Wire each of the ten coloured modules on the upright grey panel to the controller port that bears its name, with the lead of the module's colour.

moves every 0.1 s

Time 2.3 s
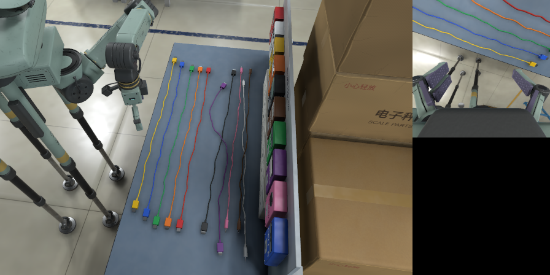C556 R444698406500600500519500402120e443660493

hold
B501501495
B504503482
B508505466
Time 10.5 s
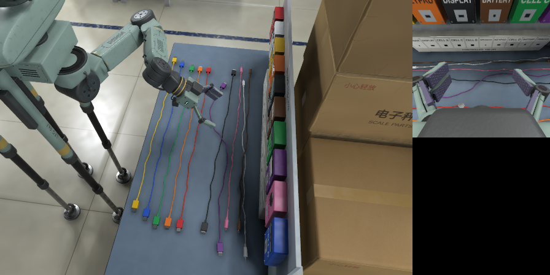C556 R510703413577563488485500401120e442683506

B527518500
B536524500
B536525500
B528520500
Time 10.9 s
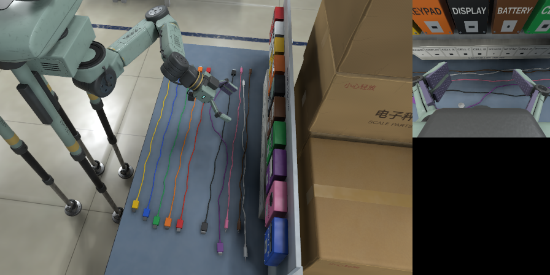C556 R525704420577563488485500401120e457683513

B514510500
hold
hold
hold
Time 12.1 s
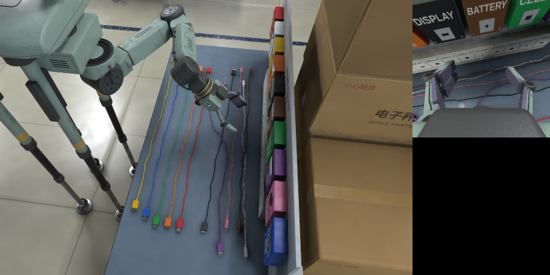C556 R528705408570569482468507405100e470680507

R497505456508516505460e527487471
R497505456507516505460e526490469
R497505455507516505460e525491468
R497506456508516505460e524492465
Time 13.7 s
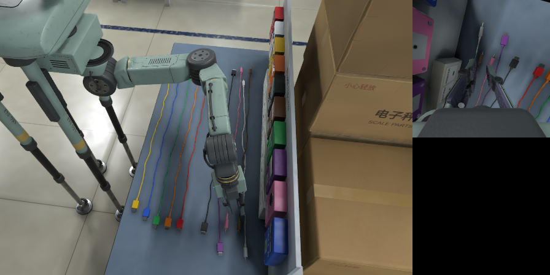C556 R522715331519595477403515481021e498672433

R499508462507516504500
R502513465507514503500e490504450
R505518467506512503500e487506452
R512528477e491512468
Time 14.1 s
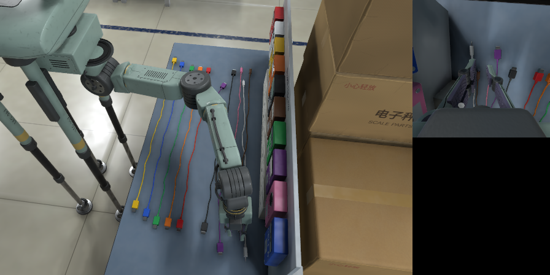C556 R523722313508599485401509506021e494674410

R517536487500502500500
R518531495
R515522499
R508511500
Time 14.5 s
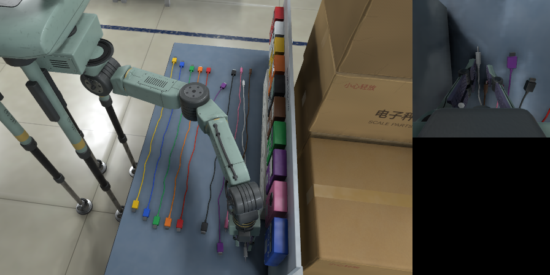C556 R529734311507599485401508506021e492681404

R503503500
hold
hold
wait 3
R503504500500499499500
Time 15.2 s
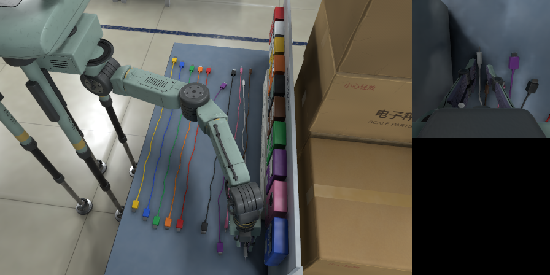C556 R530735311508599485401509506021e492682404

R506509500500498499500
R504511500
R501510500
R500509500
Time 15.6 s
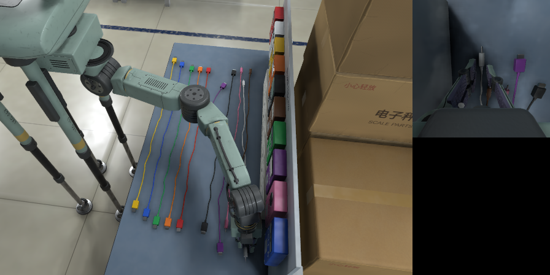C556 R531738311509598485401510504021e492684404

R501508500
R501505500
R500503500
hold
R500503500500500500479
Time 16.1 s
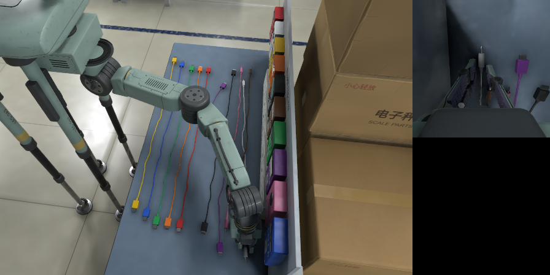C556 R531740311509598485401510504021e492685404

hold
hold
hold
hold
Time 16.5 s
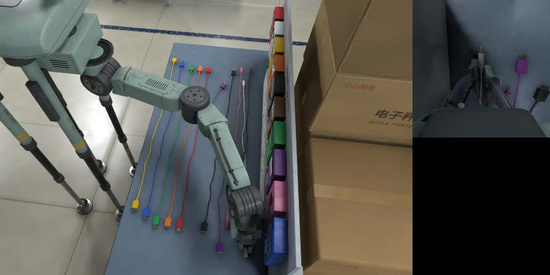C556 R531741311509598485401510504011e492685404

hold
hold
R501502500
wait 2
R496491501
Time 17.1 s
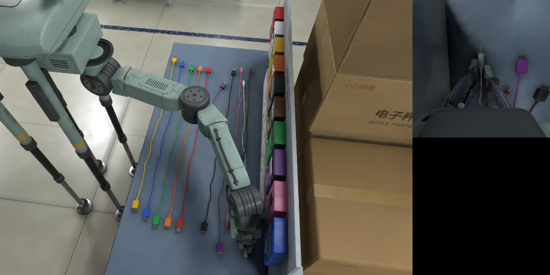C556 R531741311509598485401510504011e492685404

R491479502e502487505
R485466503e502480507
R483459507500499500500e502477512
R486464516500496501500
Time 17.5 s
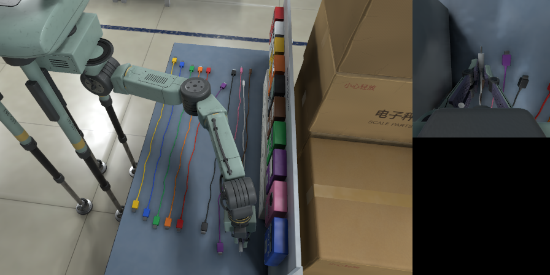C556 R526730312510598484401510504011e493677408

R491474526500492501500
R496484531500486502500
R500492532500483502500
R503497533500482502500e506496530
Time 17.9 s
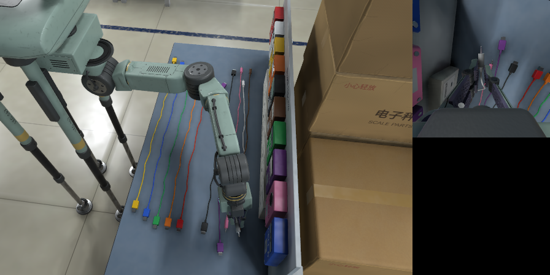C556 R523719325511598486402509485011e496673421

R505500535500481502500e504494533
R505501536499481501500
R505500537499482501500
R505499537500482502500
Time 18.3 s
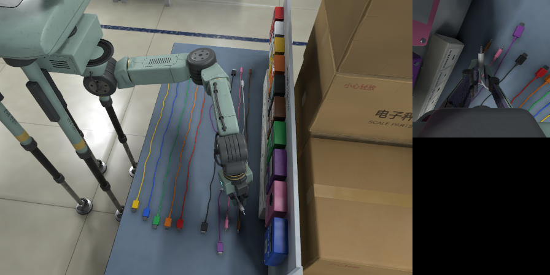C556 R526719341514598488410507458011e498672436

R504500536500482502500e500497529
R504501537500482502500e498496532
R505500537499482501500e497497532
R505500537499482501500e496498531
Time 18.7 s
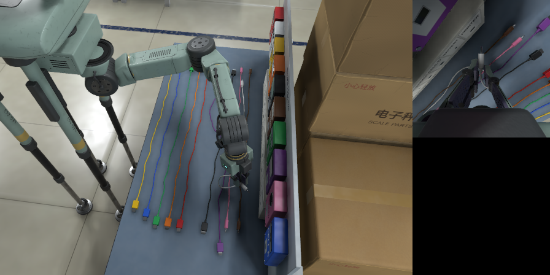C556 R527719355514599490422505437011e498671450

R505500537500481502500e495498530
R504500537500482502500e494499529
R505500537500482501500e493499529
R505500536499482501500e492499528
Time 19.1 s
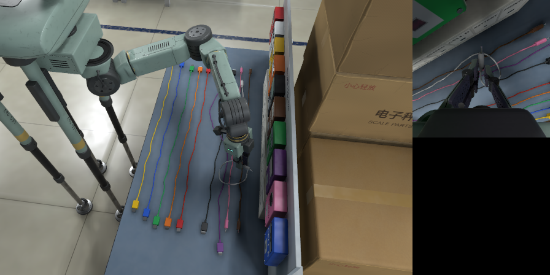C556 R530719373515599494446503416011e495670463

R505500537499481502500e491498527
R504500537500482502500
R504500538500482501500
R504501537500482501500
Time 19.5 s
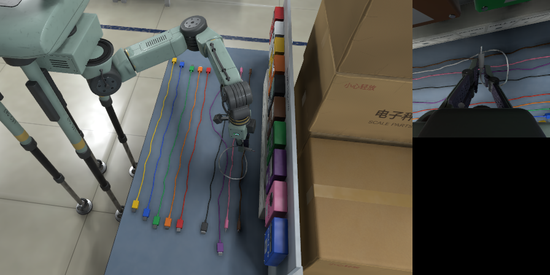C556 R532719390515599496471501404011e491670476

R505501538500483501500e487499526
R505502543500490501500e483498530
R506502550e479502535
R506502553e477507536
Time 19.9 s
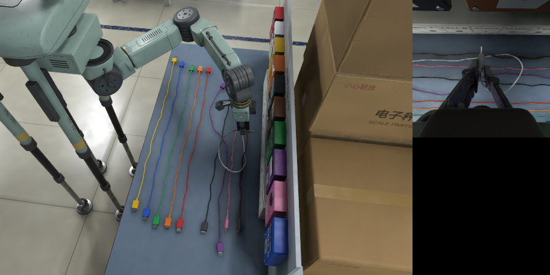C556 R534720409514599498487500401011e484670489

R506503553e476507534
R506503553e475505531
R506503553e475505528
R506504552500500500500e475507526
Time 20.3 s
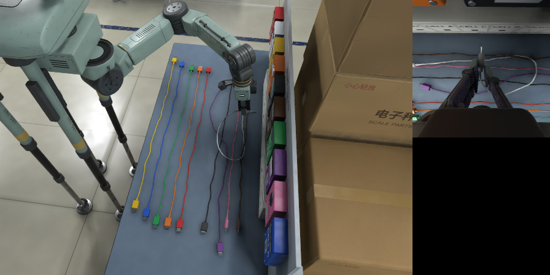C556 R537721433514599498487500401011e473673504

R506504552e475508524
R505503553e476507521
R505503553e477505518
R506503552e479503515
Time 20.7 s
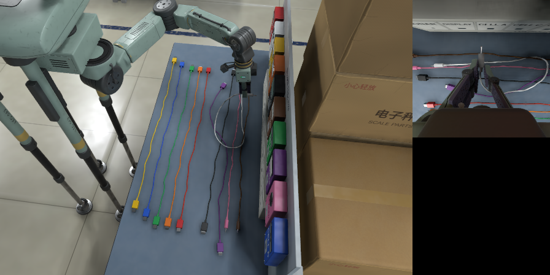C556 R539722453514599498487499401011e462677514

R507505552e481504513
R509509547
R511513537
R515513521
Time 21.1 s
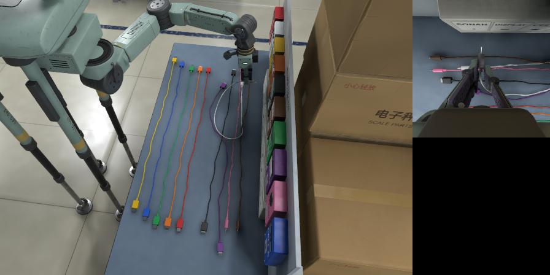C556 R544726476514599498487499401011e456680518

R516510506
R510506498
hold
hold
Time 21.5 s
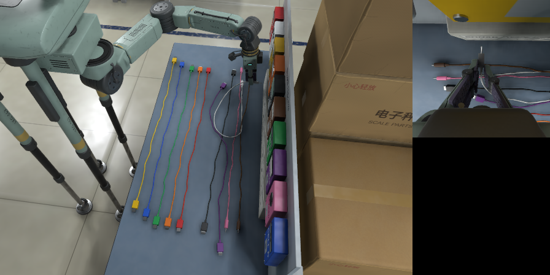C556 R548729478514599498487500401011e459682516

hold
hold
hold
hold
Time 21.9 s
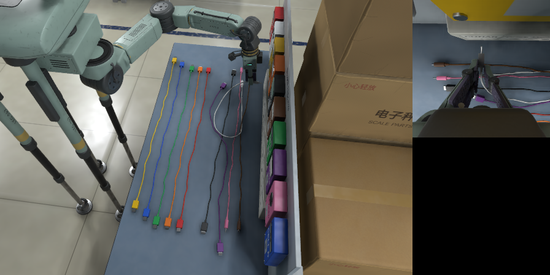C556 R548729478514599498487500401011e458682516

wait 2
R501500500
R503500500
R505500499
R506500499500499500500
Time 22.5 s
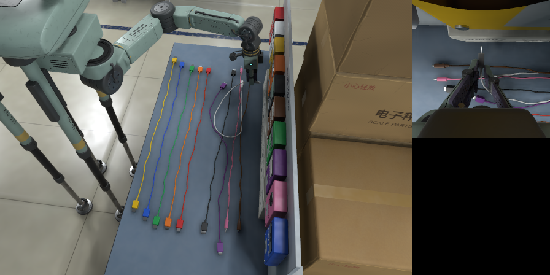C556 R549729477514599498487500401011e460682516

R506500499
R506500499
R505500499
R505500499500500499500
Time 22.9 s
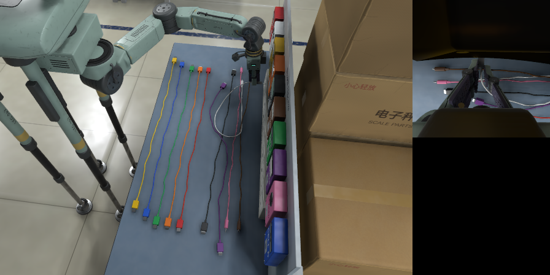C556 R552729477514599498488500401011e462682514

R506500499500500498500
R507500498e502496498
R507500498500500498500e503498498
R507500498e503501498
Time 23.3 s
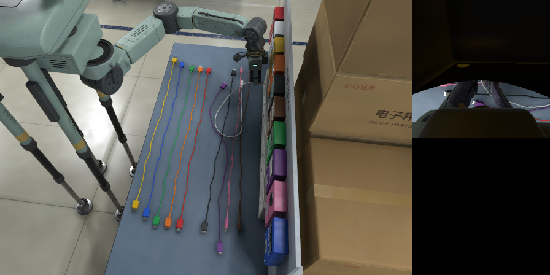C556 R553730477515599499488500401011e463681514

R509500498499501498500e503502498
R510500498e504499497
R510500498e502499498
R507500498500500497500e502501499
